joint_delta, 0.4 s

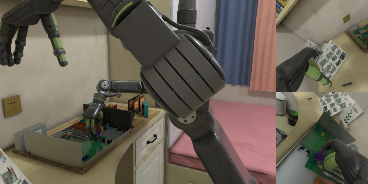R joints 33 37 -43 93 74 -69 -47, 446 -132 62, -1 0 -100, 19 98 0, 26, tips 16 26 124, 24 68 125, 6 68 125, -10 42 56, -22 41 51. L joints 89 104 -40 120 104 -96 21, 284 429 473, 0 -2 -100, -100 0 0, 96, tips 15 12 123, 21 -106 124, 4 -106 125, -13 -107 122, -28 -104 102. Torso joints 457. Base. Camera -54 852 531, 27 -93 -25, -96 -28 -1

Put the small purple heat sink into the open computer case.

R498496496491497503488485t503527491i498486496m499486495r500500500l500500500 B500500500
